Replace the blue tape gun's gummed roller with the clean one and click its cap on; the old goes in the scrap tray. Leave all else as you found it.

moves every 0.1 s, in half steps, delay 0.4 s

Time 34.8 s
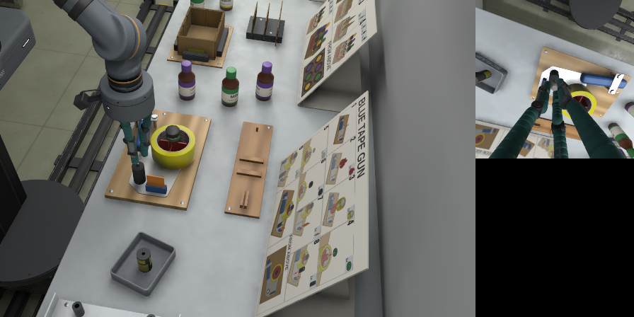C547 R448697430500600500420500560017e401592446

R500512500
R500512500
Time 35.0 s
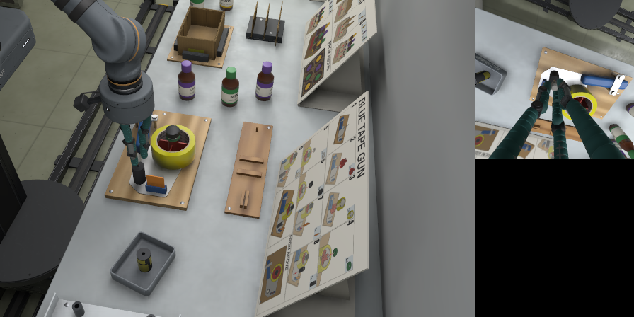C547 R448698430500600500420500559017e401593446

R498512501
R500512500
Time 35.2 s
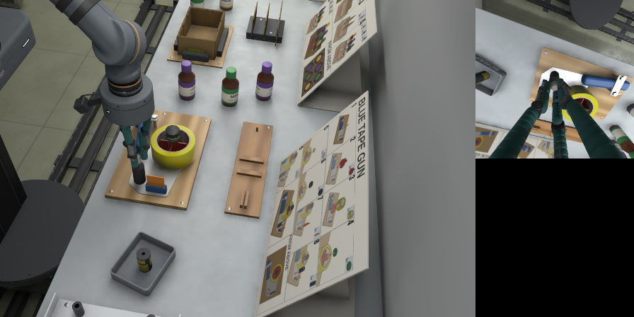C547 R448700430500600500420500560017e402593446

R500510500
R500510500
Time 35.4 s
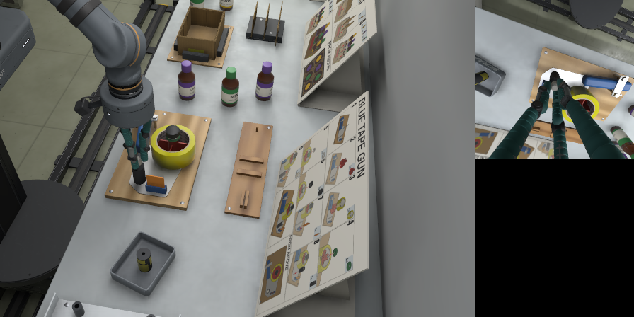C547 R448701430500600500420500560017e402594446

R500514500
R500518500
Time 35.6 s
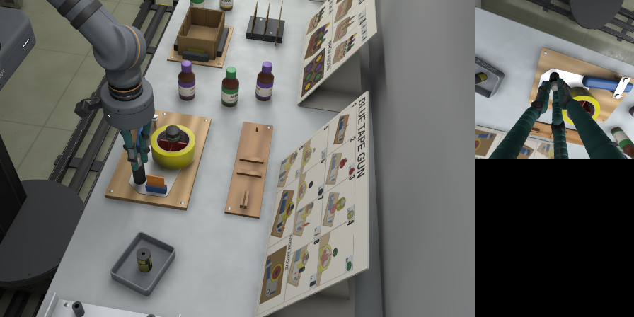C547 R448702430500600500420500559017e403594445

R502502499500500500500
hold
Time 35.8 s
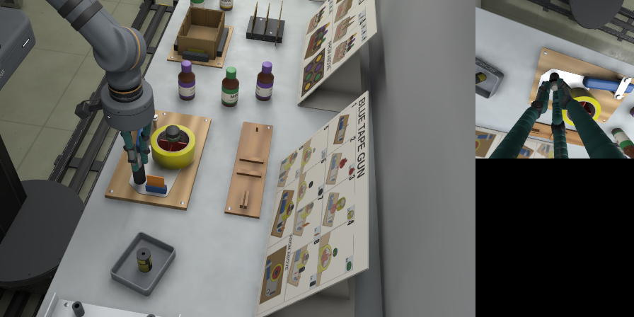C547 R448702430500600500420500560017e403594445

hold
hold
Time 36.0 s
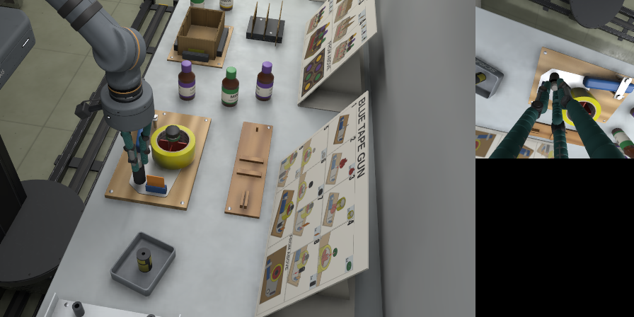C547 R448703430500600500420500560017e403594445

hold
hold
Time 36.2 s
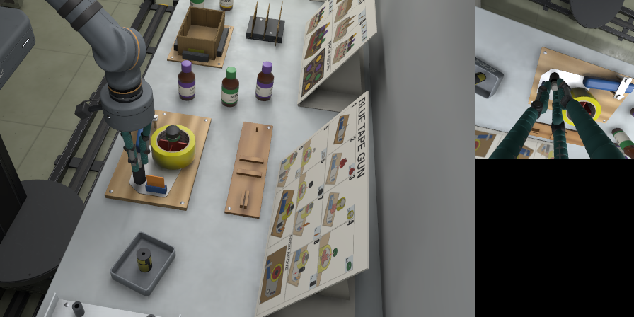C547 R448703430500600500420500560017e403594445

R500498500
R500496500
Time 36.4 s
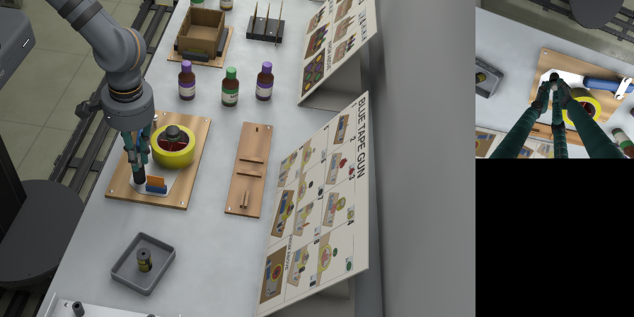C547 R448703430500600500420500560017e403594445

hold
hold
R500500500
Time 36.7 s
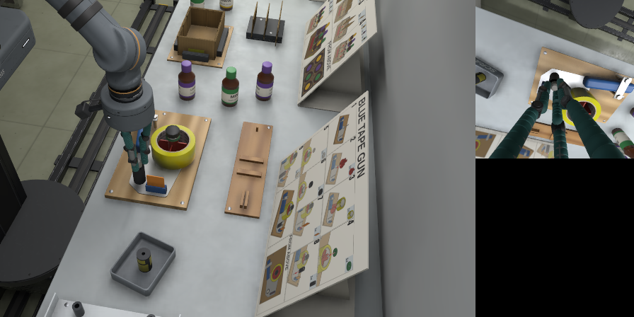C547 R448703430500600500420500559017e403594445

hold
hold
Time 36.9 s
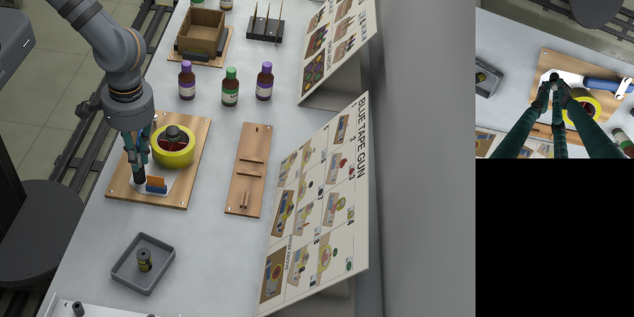C547 R448703430500600500420500559017e403594445

hold
R500500500500500500513
hold
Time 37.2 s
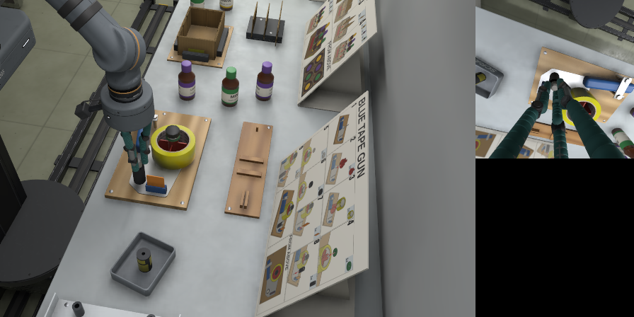C547 R448703430500600500420500559017e403594445

hold
hold
R500492500
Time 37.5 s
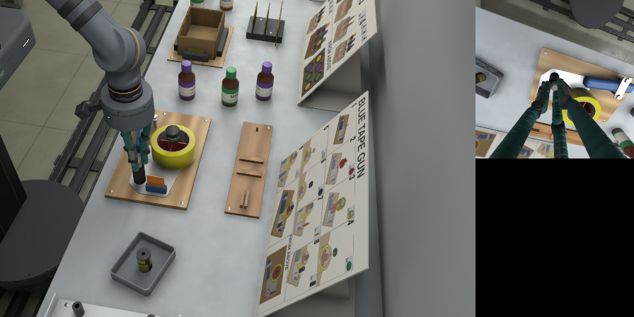C547 R448703430500600500420500559017e403594445

R500476500
R498458501496500495535
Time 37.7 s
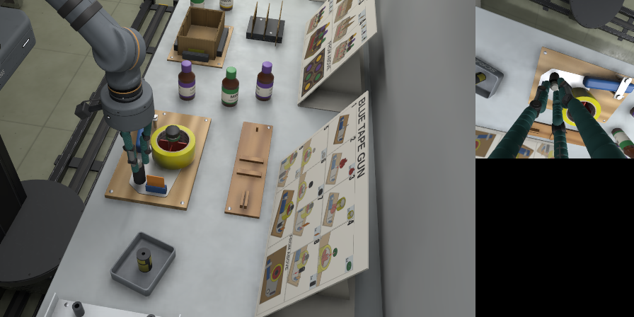C547 R448703430500600500420500559028e403594445

R492446502493500483500
R482440508488500474500
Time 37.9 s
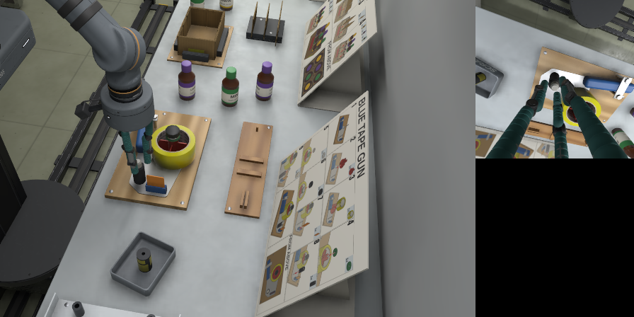C547 R448703430500600500420500560030e402594446

R467440515487500471500
R462448520487500473500
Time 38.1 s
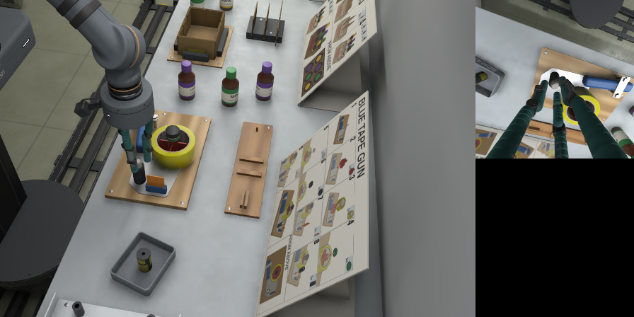C547 R448699430501600499420501560030e400592447

R467462517490500480500
R478476511494500487500
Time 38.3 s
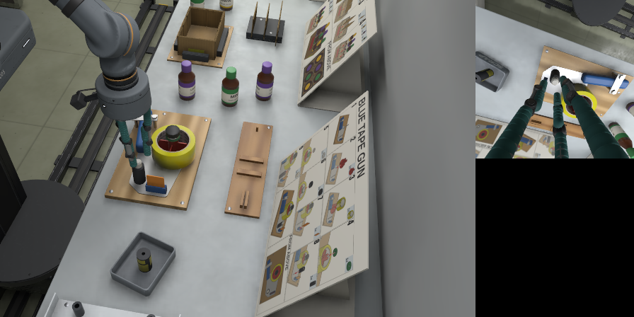C547 R447693430509600496420510559040e390586449

R488488508498500494500
R494496502499500498500
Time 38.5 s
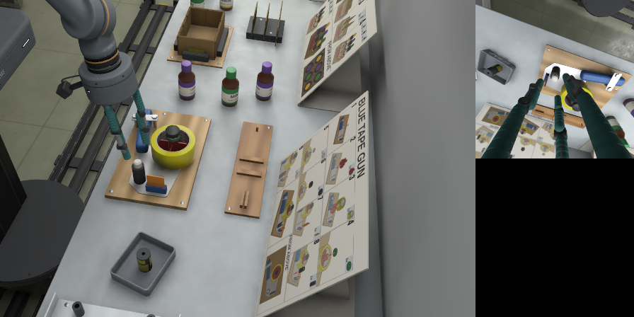C547 R443687432520597490422522558058e378582453

R498498501
R498500501
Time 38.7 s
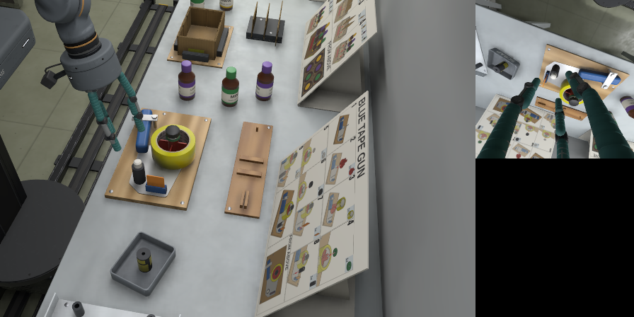C547 R440683434527595487424530557065e371580455

hold
hold
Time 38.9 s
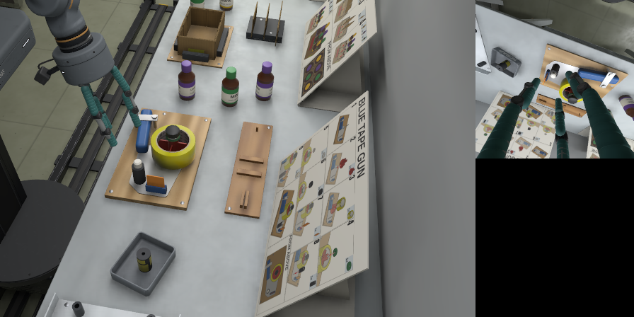C547 R439682435529595486424532557065e369580456

hold
hold
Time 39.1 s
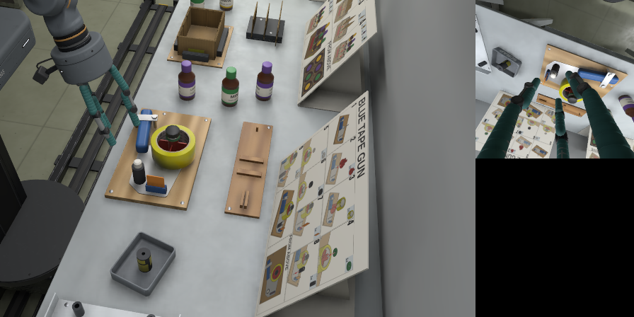C547 R439682435529595486424532557065e369580456

hold
hold
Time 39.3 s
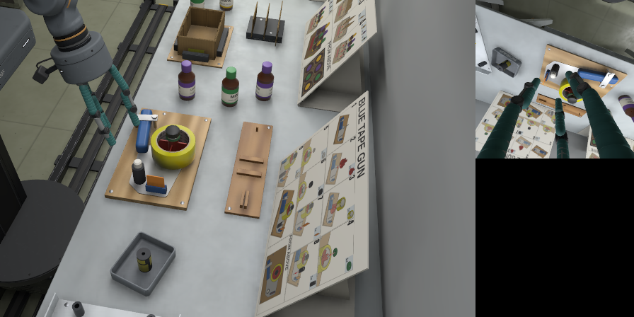C547 R439682435529595486424532557065e369580456

hold
hold
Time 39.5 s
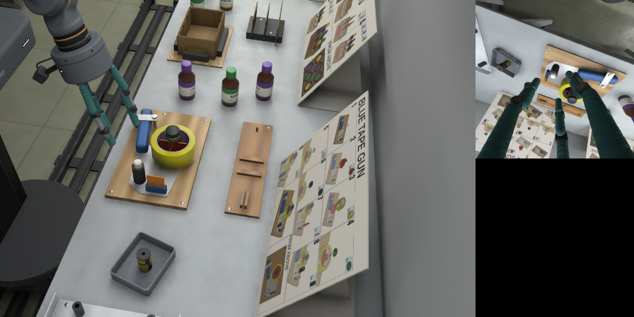C547 R439682435529595486424532557065e369580456

hold
hold
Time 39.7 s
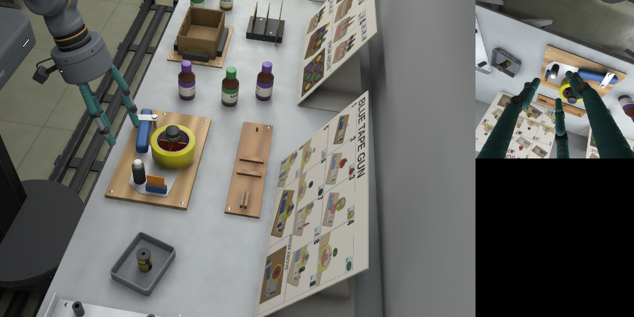C547 R439682435529595486424532557065e369580456

done
